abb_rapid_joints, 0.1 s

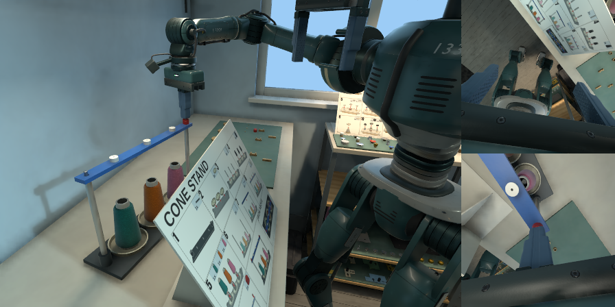R joints 115 54 -115 87 -76 87 4, 503 -341 1080, 0 -1 -100, 43 -90 1, 0. L joints 127 13 -89 92 -53 98 -98, 352 -9 1257, 0 0 -100, 0 -100 0, 110. Torso joints 453. Base. Camera 689 363 1295, -38 -82 -42, -91 41 3
T_ROB_R: MoveAbsJ [114.8,53.7,-115.2,86.9,-76.0,86.7,4.2], vmax, fine, tool0;
T_ROB_R: g_MoveTo 0.0;
T_ROB_L: MoveAbsJ [127.0,13.5,-88.7,92.4,-53.4,97.7,-98.1], vmax, fine, tool0;
T_ROB_L: g_MoveTo 110.0;
Set_torso [453.5];
Set_base [0.0,0.0,0.0];

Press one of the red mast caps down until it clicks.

T_ROB_R: MoveAbsJ [115.3,53.5,-115.0,86.7,-75.9,87.5,4.2], vmax, fine, tool0;
T_ROB_R: g_MoveTo 28.0;
T_ROB_L: MoveAbsJ [127.0,13.4,-88.7,92.3,-53.4,97.7,-98.2], vmax, fine, tool0;
Set_base [-0.1,0.0,0.0];
